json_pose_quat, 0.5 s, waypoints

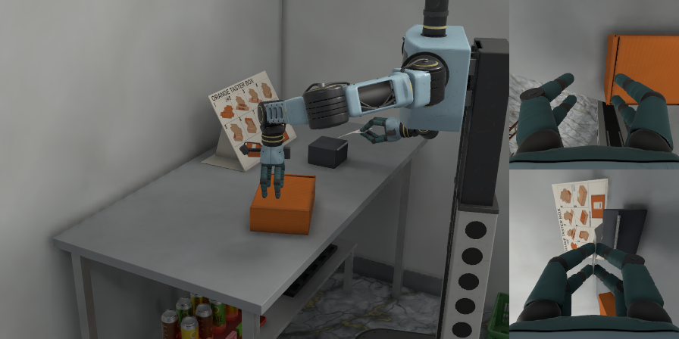R 234 -420 147, 93 -29 -21, -20 6 -98, 0, tips 19 -4 131, 19 7 131, -19 4 131, -19 -7 131. L 454 172 162, -2 1 -100, 7 -100 -1, 55, tips 19 36 131, 19 -35 131, -19 -35 131, -19 35 131. Base. Camera 127 1829 922, 21 -90 -38, -98 -22 0
{"right": {"position": [0.234, -0.420, 0.147], "rotation": [0.372, -0.461, 0.627, -0.506], "gripper": 0.000, "thumb": [0.019, -0.004, 0.131], "index": [0.019, 0.007, 0.131], "middle": [-0.019, 0.004, 0.131], "ring": [-0.019, -0.007, 0.131]}, "left": {"position": [0.454, 0.172, 0.162], "rotation": [0.004, -0.999, -0.033, 0.008], "gripper": 0.055, "thumb": [0.019, 0.036, 0.131], "index": [0.019, -0.035, 0.131], "middle": [-0.019, -0.035, 0.131], "ring": [-0.019, 0.035, 0.131]}, "base": [0.000, 0.000, 0.000]}

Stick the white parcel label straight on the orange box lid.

{"right": {"position": [0.257, -0.388, 0.154], "rotation": [0.369, -0.472, 0.621, -0.505], "thumb": [0.019, 0.009, 0.124], "index": [0.019, -0.010, 0.122], "middle": [-0.019, -0.014, 0.122], "ring": [-0.019, 0.011, 0.121]}, "left": {"position": [0.464, 0.138, 0.166], "rotation": [0.005, -0.999, -0.033, 0.037], "gripper": 0.046, "thumb": [0.019, 0.031, 0.131], "index": [0.019, -0.030, 0.131], "middle": [-0.019, -0.030, 0.131], "ring": [-0.019, 0.030, 0.131]}}
